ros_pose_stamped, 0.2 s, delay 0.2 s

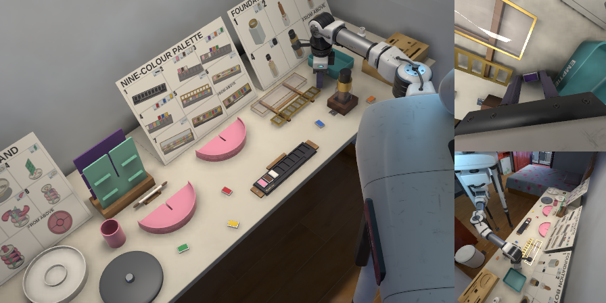R 896 200 800, 0 0 -100, 99 -11 0, 39. Base. Camera -369 347 1909, 65 11 -75, 4 -99 -11
pose: {position: {x: 0.8956, y: 0.1998, z: 0.8002}, orientation: {x: -0.746, y: -0.666, z: 0.002, w: 0.001}}
gripper: {position: 0.0388}
base: {forward: 0.0000, left: 0.0000, turn_left: 0.000}

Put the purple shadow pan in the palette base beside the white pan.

pose: {position: {x: 0.8957, y: 0.1995, z: 0.7960}, orientation: {x: -0.746, y: -0.666, z: 0.002, w: 0.000}}
gripper: {position: 0.0238}
base: {forward: 0.0000, left: 0.0001, turn_left: 0.000}
